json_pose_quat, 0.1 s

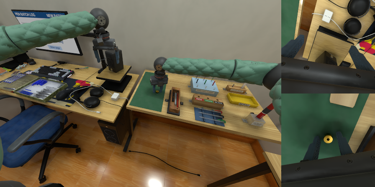R 749 -34 15, 0 0 -100, 26 -97 0, 40. L 733 286 235, 0 0 -100, 0 100 0, 110. Camera 147 13 521, 74 9 -67, 13 -99 0
{"right": {"position": [0.749, -0.034, 0.015], "rotation": [0.001, -0.991, -0.132, -0.001], "gripper": 0.040}, "left": {"position": [0.733, 0.286, 0.235], "rotation": [0.001, 0.000, -1.000, 0.000], "gripper": 0.110}}

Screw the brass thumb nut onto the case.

{"right": {"position": [0.749, -0.035, 0.016], "gripper": 0.000}, "left": {"position": [0.733, 0.286, 0.236], "rotation": [0.001, 0.001, -1.000, -0.001]}}
